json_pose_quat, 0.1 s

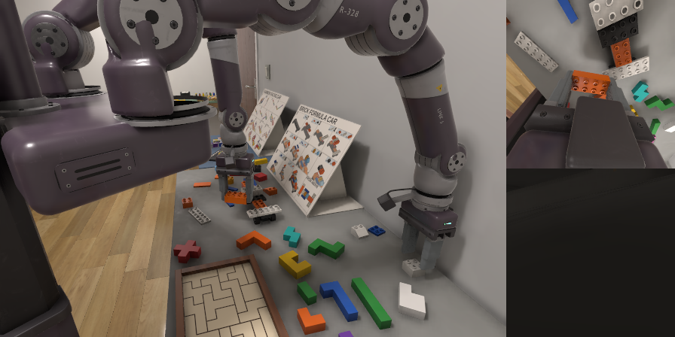R 459 -442 43, -1 0 -100, -57 -82 0, 44. L 350 -2 85, -1 0 -100, 48 -88 0, 63. Base. Camera -133 -529 447, 67 64 -37, 68 -73 -3
{"right": {"position": [0.459, -0.442, 0.043], "rotation": [0.001, 0.954, -0.301, -0.004], "gripper": 0.044}, "left": {"position": [0.350, -0.002, 0.085], "rotation": [0.001, -0.969, -0.246, 0.005], "gripper": 0.063}, "base": [0.000, 0.000, 0.000]}

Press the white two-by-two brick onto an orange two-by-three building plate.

{"left": {"position": [0.391, 0.002, 0.091], "rotation": [0.000, -0.924, -0.383, 0.001], "gripper": 0.053}}
